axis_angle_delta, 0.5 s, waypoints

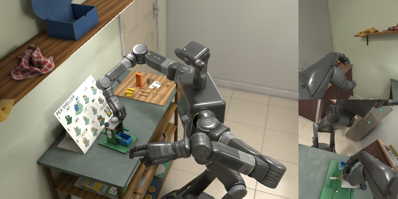R 383 -230 166, 0 0 -100, -58 82 0, 18, tips 15 31 124, 23 63 124, 6 63 125, -10 40 60, -21 40 54. L 334 420 508, 61 -45 -65, -80 -35 -50, 61, tips 15 -8 124, 24 -85 125, 6 -85 125, -10 -40 66, -21 -39 59. Base. Camera 406 1268 1382, -11 -80 -59, -99 16 -3

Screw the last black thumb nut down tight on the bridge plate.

right position: -0.1 0.0 0.0; rotation: 0.00 0.01 -1.00 57.8; gripper: 0.3; thumb: 0.2 1.3 -0.4; index: 0.0 -0.4 -0.1; middle: 0.0 -0.7 -0.3; ring: 0.0 0.1 -0.3; little: 0.0 0.1 -0.3
left position: -0.1 0.0 0.0; rotation: -0.77 0.63 0.12 0.1; gripper: 6.2; thumb: 0.0 0.0 0.0; index: 0.0 0.0 0.0; middle: 0.0 0.0 0.0; ring: 0.0 0.0 0.0; little: 0.0 0.0 0.0
